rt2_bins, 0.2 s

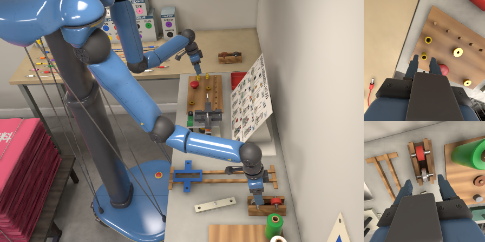R 597 -375 100, 18 0 -98, -1 -100 0, 68. L 353 450 76, 16 5 -99, 26 -96 0, 32. Base. Camera 453 -1087 1175, -10 71 -69, 99 6 -9

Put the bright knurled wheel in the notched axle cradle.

0 128 128 122 128 128 130 179 128 128 128 128 128 128 169 128 128 128
